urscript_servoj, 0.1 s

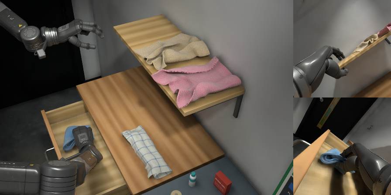R joints 93 28 -129 86 39 31 35, 482 15 713, 6 56 -83, 8 82 56, 5, tips 20 34 125, 24 55 127, 6 54 126, -10 43 56, -22 42 51. L joints 133 38 -116 112 12 -53 107, 630 75 1126, 79 -21 -57, -55 15 -82, 40, tips 15 -19 124, 24 -75 125, 6 -75 125, -10 -40 66, -21 -39 59. Torso joints 190. Base. Camera 348 -911 1771, 32 66 -68, 89 -45 -1
servoj([1.6251, 0.4967, -2.2569, 1.4959, 0.6803, 0.5417, 0.6102]) # right
rq_move(241) # right
set_thumb([0.020, 0.034, 0.125]) # right
set_index([0.024, 0.055, 0.127]) # right
set_middle([0.006, 0.054, 0.126]) # right
set_ring([-0.010, 0.043, 0.056]) # right
set_little([-0.022, 0.042, 0.051]) # right
servoj([2.3291, 0.6565, -2.0167, 1.9599, 0.2121, -0.9208, 1.8604]) # left
rq_move(148) # left
set_thumb([0.015, -0.019, 0.124]) # left
set_index([0.024, -0.075, 0.125]) # left
set_middle([0.006, -0.075, 0.125]) # left
set_ring([-0.010, -0.040, 0.066]) # left
set_little([-0.021, -0.039, 0.059]) # left
set_torso([0.190])
set_base([0.000, 0.000, 0.0000])

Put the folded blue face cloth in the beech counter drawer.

servoj([1.6296, 0.4779, -2.2587, 1.4943, 0.6822, 0.5165, 0.6176]) # right
rq_move(255) # right
set_thumb([0.018, 0.059, 0.116]) # right
set_index([0.021, 0.040, 0.121]) # right
set_middle([0.006, 0.043, 0.120]) # right
set_ring([-0.010, 0.042, 0.056]) # right
set_little([-0.021, 0.041, 0.051]) # right
set_ring([-0.010, -0.040, 0.065]) # left
